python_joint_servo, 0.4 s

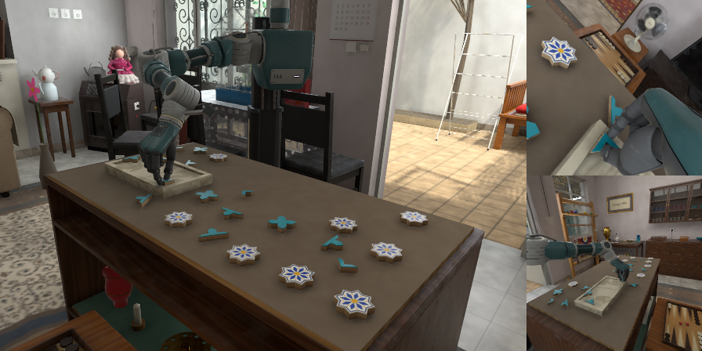R joints 66 68 -74 81 -132 65 -111, 594 -494 875, 0 0 -100, 69 -72 0, 2, tips 15 34 124, 16 58 125, 7 45 63, -10 42 56, -22 42 51. Torso joints 667. Base. Camera 1576 -548 1229, -90 29 -33, 30 95 3
arm.servo_j([1.154, 1.186, -1.294, 1.413, -2.310, 1.142, -1.945])
arm.gripper.move(0.002)
arm.move_thumb(0.015, 0.034, 0.124)
arm.move_index(0.016, 0.058, 0.125)
arm.move_middle(0.007, 0.045, 0.063)
arm.move_ring(-0.010, 0.042, 0.056)
arm.move_little(-0.022, 0.042, 0.051)
torso.move(0.667)
base.move(0.000, 0.000, 0.000)

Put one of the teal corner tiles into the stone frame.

arm.servo_j([1.166, 1.184, -1.288, 1.401, -2.282, 1.156, -1.972])
arm.gripper.move(0.010)
arm.move_thumb(0.014, 0.028, 0.124)
arm.move_index(0.015, 0.067, 0.125)
arm.move_middle(0.007, 0.044, 0.065)
arm.move_ring(-0.010, 0.042, 0.058)
arm.move_little(-0.021, 0.041, 0.052)
